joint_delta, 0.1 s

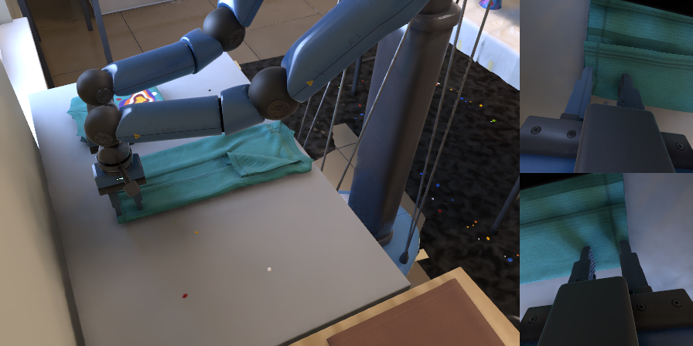R joints -12 31 62 0 -93 -73, 605 -101 21, 0 0 -100, 100 -8 0, 34. L joints -19 38 50 0 -88 -75, 615 29 21, 0 0 -100, -100 8 0, 34. Torso joints 654. Base. Camera 663 793 832, -31 -64 -71, -90 43 0

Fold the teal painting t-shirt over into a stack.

R500500499500501500500 L500500500500501500500 B500500500
